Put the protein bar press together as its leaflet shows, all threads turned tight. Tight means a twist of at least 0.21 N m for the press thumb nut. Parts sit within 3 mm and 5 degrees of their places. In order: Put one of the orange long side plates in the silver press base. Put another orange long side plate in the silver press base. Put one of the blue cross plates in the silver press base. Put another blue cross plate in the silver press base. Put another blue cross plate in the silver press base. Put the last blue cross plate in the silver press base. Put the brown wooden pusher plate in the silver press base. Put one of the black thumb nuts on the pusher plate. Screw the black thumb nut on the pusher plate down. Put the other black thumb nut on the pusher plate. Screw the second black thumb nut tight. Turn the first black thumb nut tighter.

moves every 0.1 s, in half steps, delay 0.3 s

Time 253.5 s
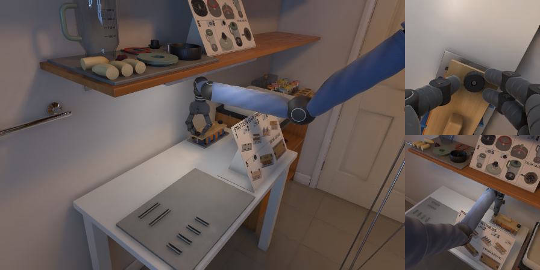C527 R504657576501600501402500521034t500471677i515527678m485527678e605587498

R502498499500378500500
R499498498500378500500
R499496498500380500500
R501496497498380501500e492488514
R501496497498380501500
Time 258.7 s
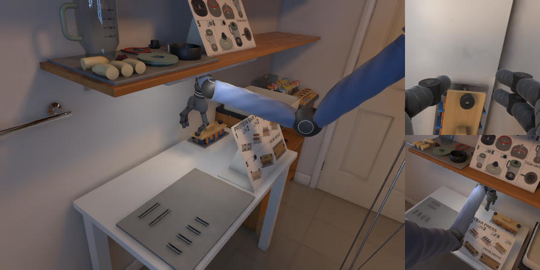C527 R493644556480598510416478550060t500458676i515541678m485541678e609597478

R487498473503500505500
R495496487
hold
hold
hold
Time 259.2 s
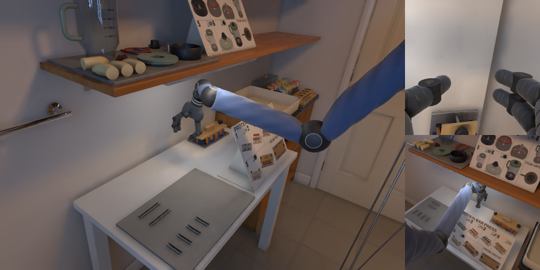C527 R486644543469594515419466549060t500458676i515540678m485541678e609600465

hold
hold
hold
hold
hold
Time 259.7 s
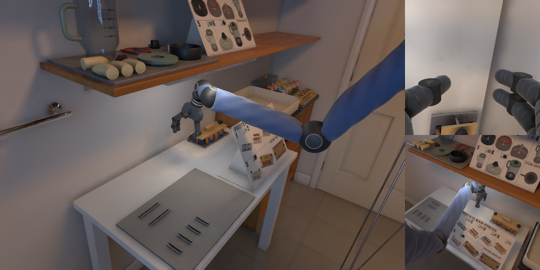C527 R486644543469594515419466548060t500458676i515540678m485541678e609600465

hold
hold
hold
hold
hold
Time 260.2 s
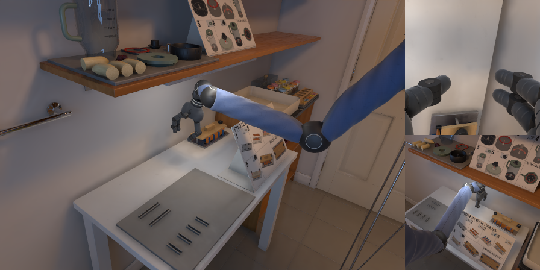C527 R486644543469594515419466548060t500458676i515540678m485541678e609600465

done
